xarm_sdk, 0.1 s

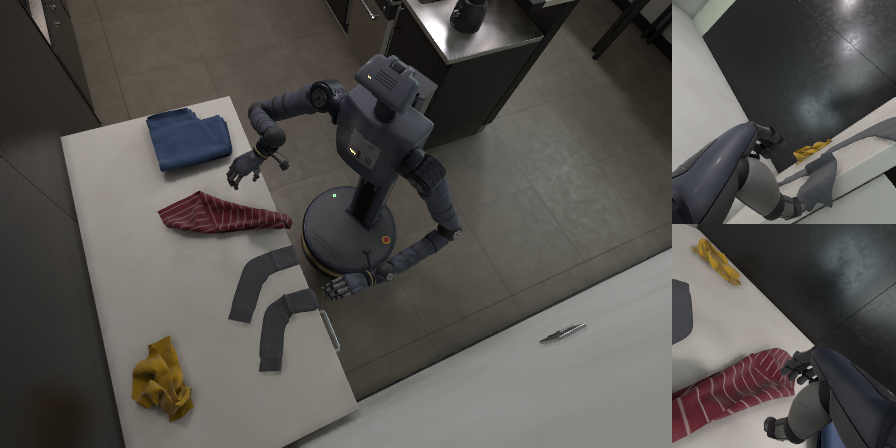R 451 -258 963, 16 -7 -99, 96 -24 17, 61, tips 15 9 124, 21 85 126, 4 85 125, -13 86 122, -28 88 109. L 498 225 837, 78 -36 -51, -46 21 -86, 68, tips 15 -5 124, 21 -88 126, 4 -89 125, -13 -89 122, -26 -88 109. Base. Camera 874 382 2252, -38 -20 -90, -67 74 11
right.set_servo_cartesian([451.4, -258.3, 963.1, 170.3, 1.8, 75.7])
right.set_gripper_position(538)
right.move_thumb(14.9, 9.1, 124.1)
right.move_index(20.9, 84.9, 125.7)
right.move_middle(4.0, 84.9, 125.3)
right.move_ring(-12.7, 85.8, 121.9)
right.move_little(-27.8, 87.7, 109.2)
left.set_servo_cartesian([498.5, 224.8, 836.8, -120.6, 0.0, -114.4])
left.set_gripper_position(605)
left.move_thumb(15.0, -5.0, 124.4)
left.move_index(21.1, -88.2, 125.6)
left.move_middle(4.4, -88.6, 125.3)
left.move_ring(-12.5, -89.1, 121.7)
left.move_little(-26.3, -88.0, 109.4)
base.move(0.0, 0.0, 0.0)

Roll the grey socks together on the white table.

right.set_servo_cartesian([451.6, -258.2, 962.8, 170.2, 1.8, 75.7])
right.set_gripper_position(537)
right.move_thumb(14.9, 9.2, 124.1)
right.move_index(20.9, 84.7, 125.7)
right.move_middle(4.0, 84.7, 125.3)
right.move_ring(-12.7, 85.9, 121.9)
right.move_little(-27.8, 87.2, 109.0)
left.set_servo_cartesian([490.4, 228.4, 815.5, -113.4, 0.0, -114.4])
left.set_gripper_position(612)
left.move_thumb(15.0, -4.7, 124.3)
left.move_index(21.1, -89.2, 125.6)
left.move_middle(4.4, -87.9, 125.3)
left.move_ring(-12.5, -88.8, 121.8)
left.move_little(-27.1, -91.5, 108.1)
